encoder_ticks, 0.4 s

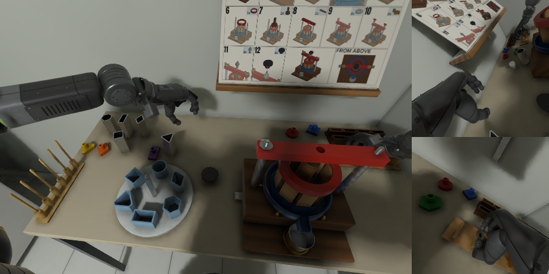R joints 52 31 -29 55 57 -59 -10, 653 -314 10, -3 17 -98, 98 20 0, 13, tips 17 27 106, 18 65 108, 7 44 67, -9 40 59, -21 39 54. L joints 96 69 -97 112 76 -34 15, 520 231 181, 21 -15 -97, -79 55 -26, 44, tips 15 -17 125, 23 -77 126, 6 -76 125, -10 -41 66, -21 -39 60. Torso joints 252. Base. Head 18 43. Camera 108 25 580, 64 22 -74, 30 -95 -2
2645,2402,1720,2679,2701,1375,1939,13,17,27,106,18,65,108,7,44,67,-9,40,59,-21,39,54,3139,2829,948,3320,2918,1663,2224,44,15,-17,125,23,-77,126,6,-76,125,-10,-41,66,-21,-39,60,252,0,0,2048,2249,2542

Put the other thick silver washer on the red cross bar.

2647,2408,1721,2696,2698,1362,1953,0,17,29,105,19,58,106,7,45,63,-10,41,57,-21,40,52,3139,2829,948,3321,2918,1663,2224,44,15,-17,125,23,-77,126,6,-76,125,-10,-41,66,-21,-39,60,252,0,0,2048,2249,2543
